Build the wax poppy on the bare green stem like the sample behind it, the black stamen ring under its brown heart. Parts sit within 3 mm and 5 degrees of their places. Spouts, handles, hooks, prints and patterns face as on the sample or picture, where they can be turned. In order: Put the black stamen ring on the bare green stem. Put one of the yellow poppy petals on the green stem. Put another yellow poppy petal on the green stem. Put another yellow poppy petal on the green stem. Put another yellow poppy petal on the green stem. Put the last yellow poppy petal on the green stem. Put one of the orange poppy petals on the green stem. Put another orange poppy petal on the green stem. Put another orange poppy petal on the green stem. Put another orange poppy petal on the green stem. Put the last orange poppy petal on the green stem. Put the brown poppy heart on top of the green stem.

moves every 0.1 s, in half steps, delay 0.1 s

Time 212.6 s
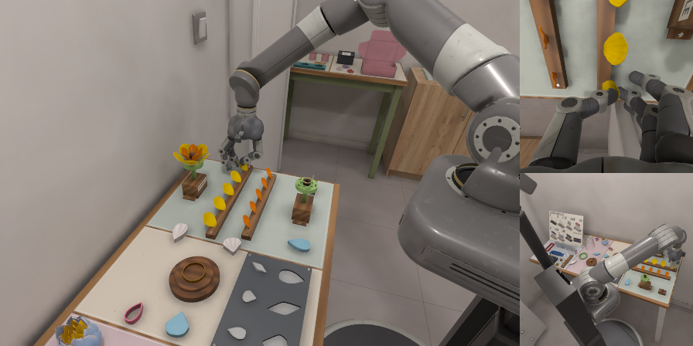C535 R492636465500600500404500528000t500508664i530546678m500525677r470547678e565508435

R502492498
R504476498
R514454495e524468493
R535434490500502500500e541448488
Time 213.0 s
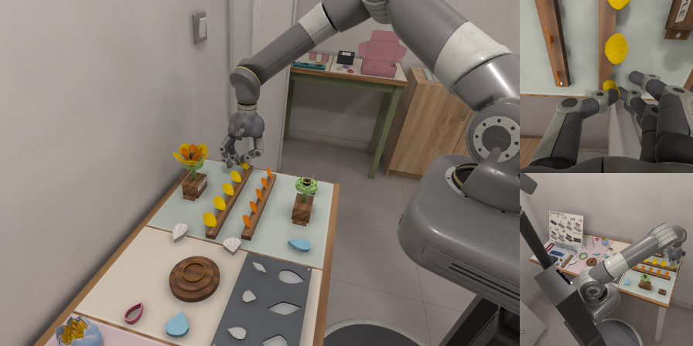C535 R493633464500600500404500528000t500508664i530546678m500525677r470547678e566507434

R551428479500512500500e549430477
R560432459500530500500e550420465
R563440445500546498500
R566446438498558498500
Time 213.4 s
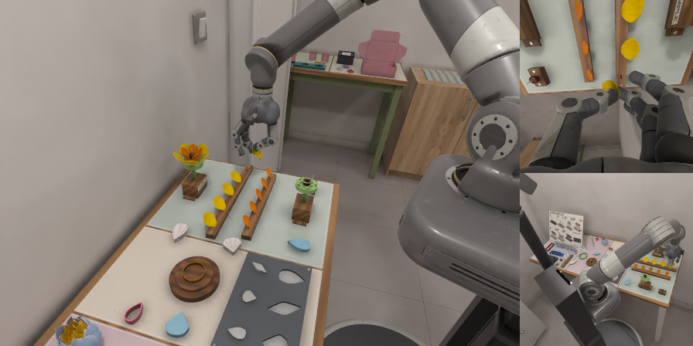C535 R504618458499600501410499543000t500508664i530546678m500525677r470546678e577492429

R568452434498566500500
R568452432498568500500
R566456432498572500500
R564460433498580498500e530438420
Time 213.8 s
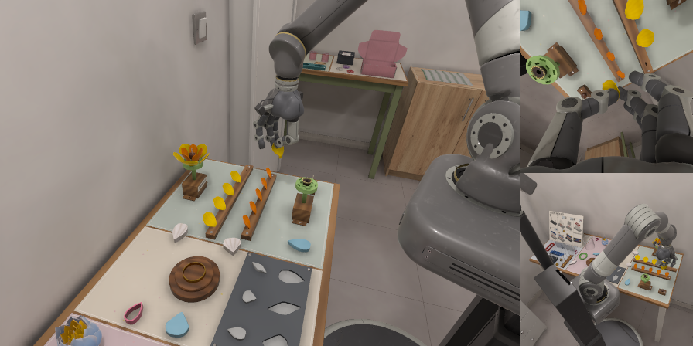C535 R519607443499600501442499581000t500508664i530546678m500525677r470546678e585473414

R562470437498588498500e524448421
R555482443498594500500
R549492449498596500500
R543500454498594500500
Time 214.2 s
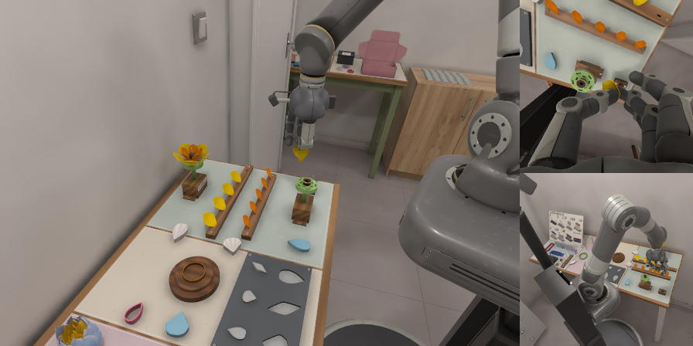C535 R534601428500600501517499599000t500508664i530546678m500525677r470546678e590459392

R534512464498578500500
R521522479498548500500
R511522491498524500500
R504514496500510498500
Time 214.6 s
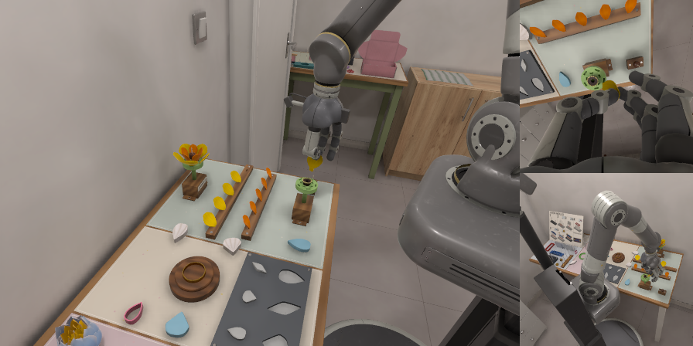C535 R539604423500600500555500584000t500508664i530546678m500525677r470546678e590457387

R502506498
R500502500500500500500
hold
hold
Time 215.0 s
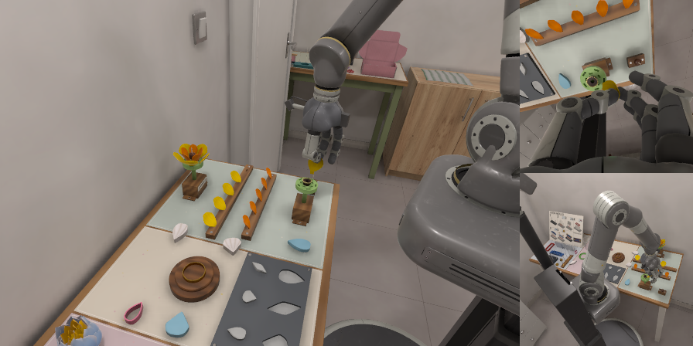C535 R540606422500600500557500582000t500508664i530546678m500525677r470546678e589458388

hold
hold
hold
hold
R502506500
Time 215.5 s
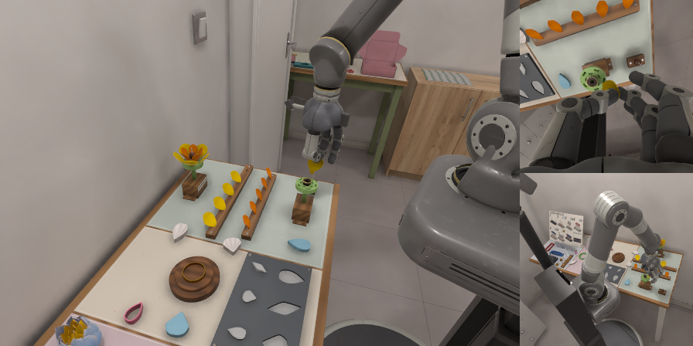C535 R540606423500600500557500582000t500508664i530546678m500525677r470546678e589458388

R502514502
R500518502
R500516500
R500512500
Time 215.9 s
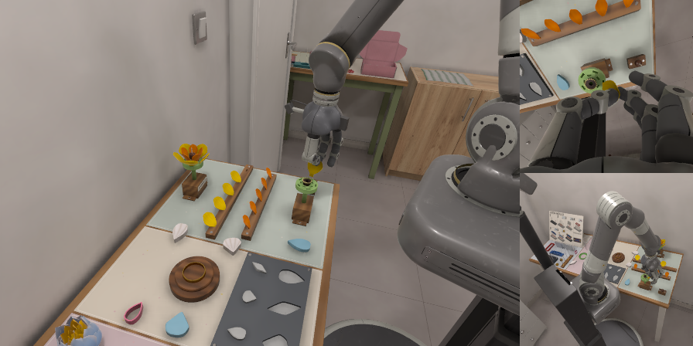C535 R540609423500600500557500582000t500508664i530546678m500525677r470546678e588459390

R500510500
R500508500
R500506498
R500504498
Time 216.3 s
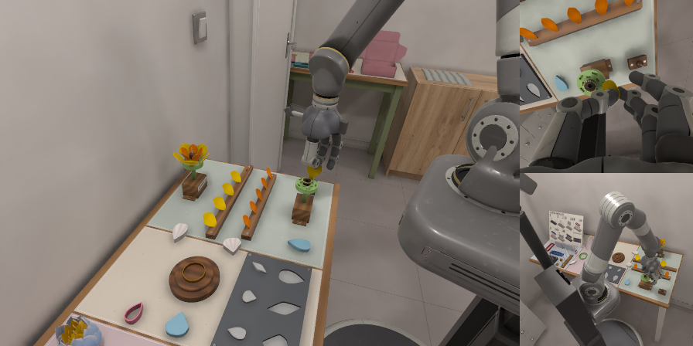C535 R540611423500600500557500582000t500508664i530546678m500525677r470546678e587460392

R498504498
R498504498
R498506496
R498510496
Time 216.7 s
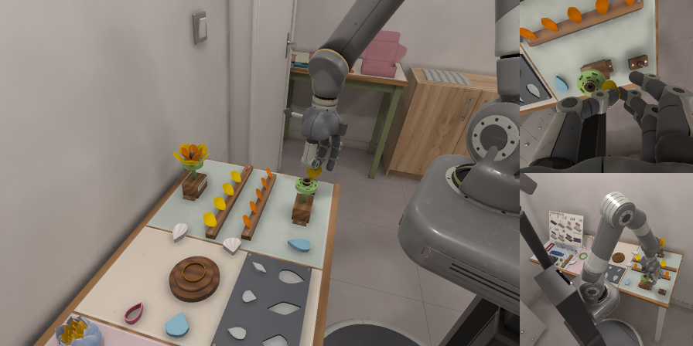C535 R539612422500600500557500582000t500508663i530546678m500525677r470546678e586460393

R498512496
hold
R500504500
R502500502t500501499
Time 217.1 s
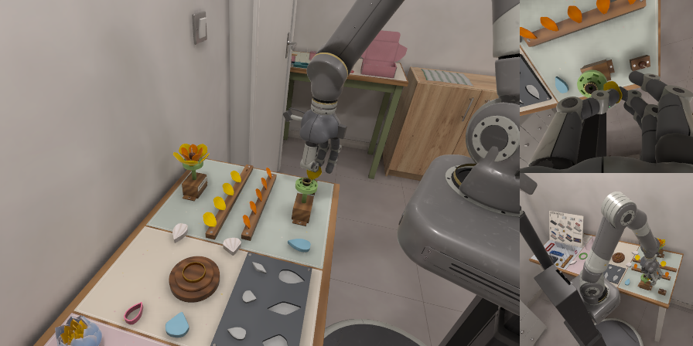C535 R539613422500600500557500582000t500509663i530546678m500525678r470546678e585461394

R502496502
Re508500504
Rt500502498
Rt500503497
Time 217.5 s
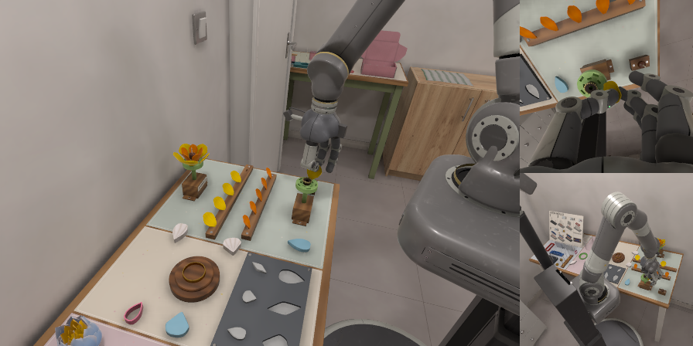C535 R539613422500600500557500582000t500508663i530546678m500525678r470546678e586461394

Rt500504497
R500500500
R500502500
R498506498
R498508498
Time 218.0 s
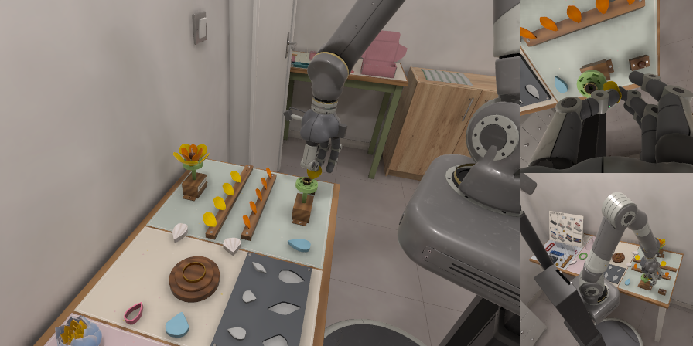C535 R539613422500600500557500582000t500509662i530546678m500525677r470546678e586461395

R500508498
hold
hold
R500500500
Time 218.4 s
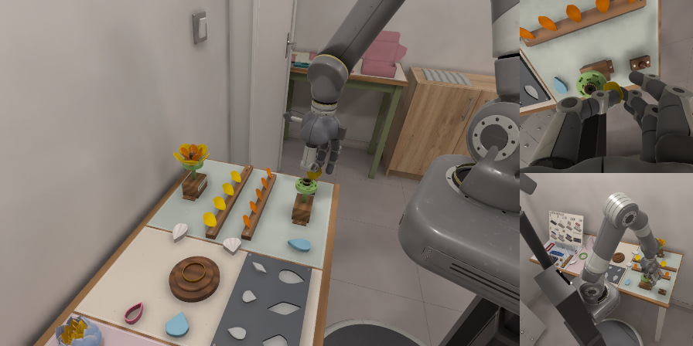C535 R539614422500600500557500582000t500510661i530546678m500526678r470546678e585462395

R502496502t500501499
R502496502t500504495
Rt500503496
hold
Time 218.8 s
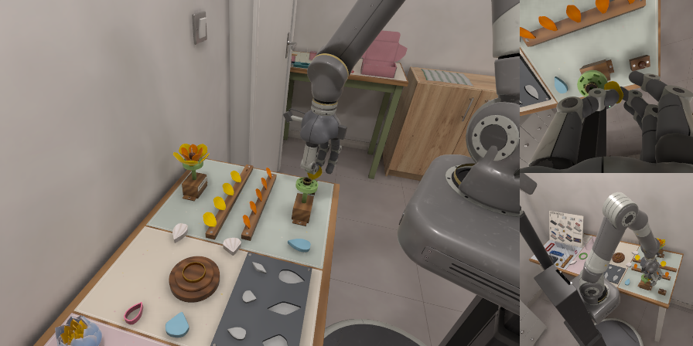C535 R539614422500600500557500582000t500508661i530546678m500526678r470546678e586461395

Rt500505495
Rt500506493
hold
Rt500495505m500502500
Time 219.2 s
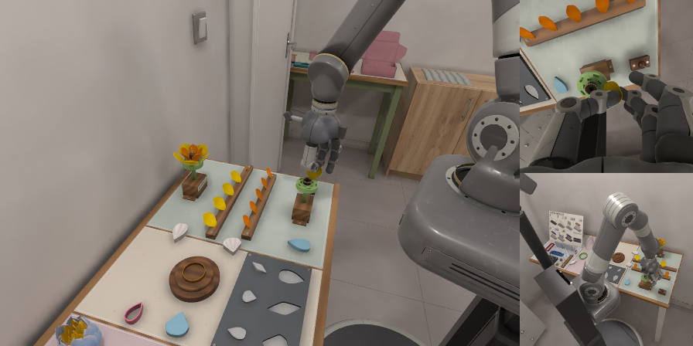C535 R539614422500600500557500582000t500510659i530546678m500526678r470546678e586461395

Rt500481513m500509500
Rt500477515
Rt500485508m500509500
Rt500499498m500510500
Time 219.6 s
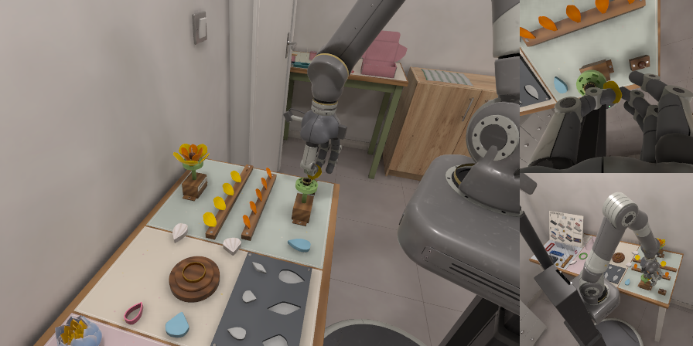C535 R539614422500600500557500582014t500495669i530546678m500533678r470546678e586461395

Rt500507495m500509500
Rt500508497
Rt500506500
hold
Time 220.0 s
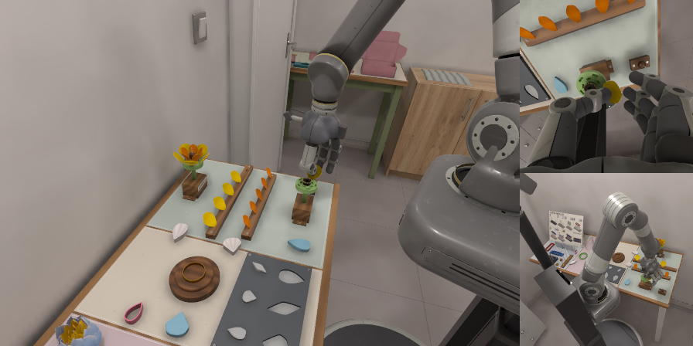C535 R539614422500600500557500582020t500498667i530546678m500541678r470546678e586461395

hold
R500480500
R498460502500496500500
R483454509500474500500
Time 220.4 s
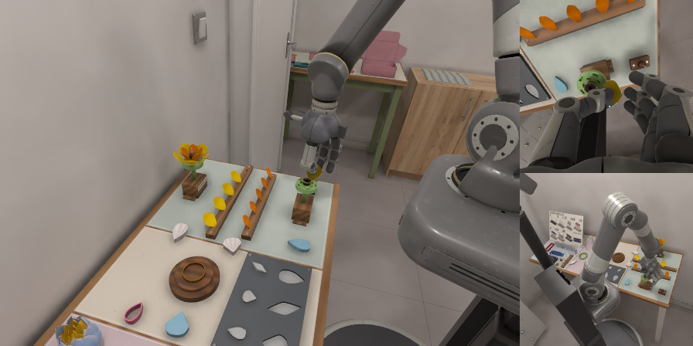C535 R539610422500600500556500583018t500501668i530546678m500542678r470546678e588459392

R467460518500448500500
R450478527500428500500
R442496531498414500500
R438508533498408500500e488536567
